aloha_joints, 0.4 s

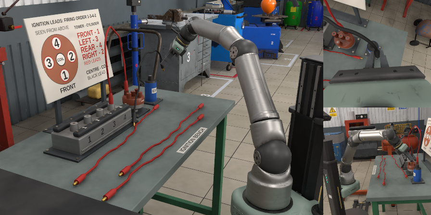R joints 105 36 17 52 22 69 -67, 73 -695 1014, 48 -41 -77, -54 -84 11, 15. Torso joints 292. Base. Camera 832 754 1397, -43 -83 -35, -89 46 0
[1.839, 0.626, 0.298, 0.910, 0.387, 1.208, -1.166, 0.14, 0.292, 0.000, 0.000, 0.000]

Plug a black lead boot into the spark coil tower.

[1.848, 0.618, 0.357, 1.038, 0.540, 1.012, -1.117, 0.00, 0.292, 0.000, 0.000, 0.000]
